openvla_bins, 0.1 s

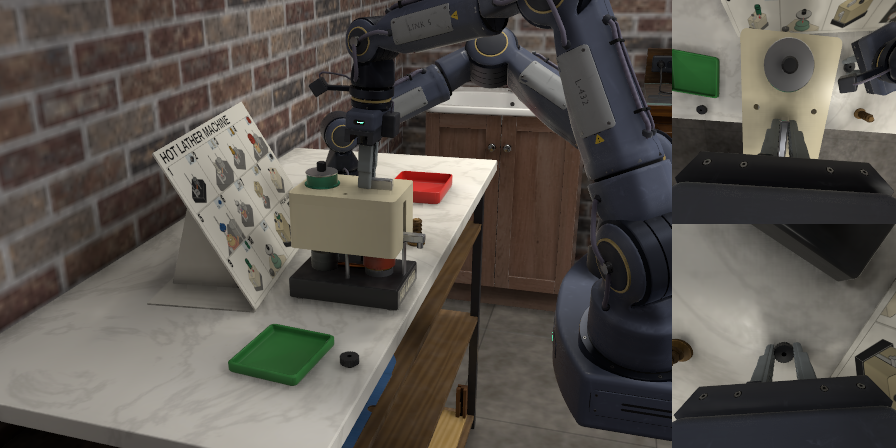R 13 38 1481, 2 94 34, -97 10 -21, 26. L 50 -73 1231, -4 93 37, 34 -33 88, 12. Base. Camera 555, -3 -94 -34

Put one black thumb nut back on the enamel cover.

128 128 128 128 128 128 45 128 133 130 128 128 128 1 128 128 128
